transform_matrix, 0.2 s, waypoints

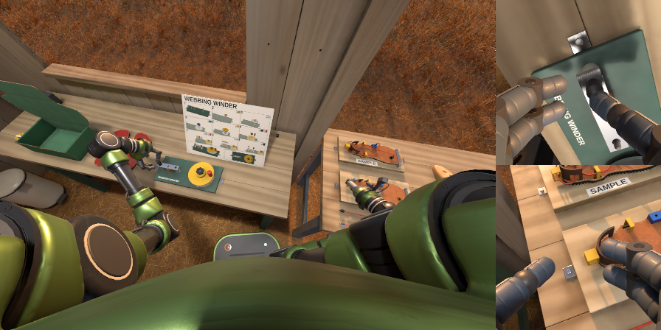R 321 -477 942, 65 -41 -64, -53 -85 0, 37, tips 0 -28 146, 12 26 147, -12 27 146. L 504 409 890, 0 0 -100, 72 -69 0, 17, tips 0 18 145, 12 -17 146, -12 -17 146. Base. Head -4 62. Camera 96 -4 1584, 47 -3 -88, -7 -100 0
right matrix: 0.543 -0.530 0.651 0.321 -0.338 -0.848 -0.409 -0.477 0.768 0.002 -0.640 0.942; gripper: 0.037; thumb: 0.000 -0.028 0.146; index: 0.012 0.026 0.147; middle: -0.012 0.027 0.146
left matrix: 0.693 0.721 0.000 0.504 0.721 -0.693 0.003 0.409 0.002 -0.001 -1.000 0.890; gripper: 0.017; thumb: 0.000 0.018 0.145; index: 0.012 -0.017 0.146; middle: -0.012 -0.017 0.146
base: 0.000 0.000 0.000
head: -0.065 1.081

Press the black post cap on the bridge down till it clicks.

right matrix: 0.543 -0.530 0.651 0.321 -0.338 -0.848 -0.409 -0.477 0.768 0.002 -0.640 0.941; gripper: 0.038; index: 0.012 0.027 0.146
left matrix: 0.693 0.721 -0.002 0.502 0.721 -0.693 0.002 0.410 0.000 -0.003 -1.000 0.881
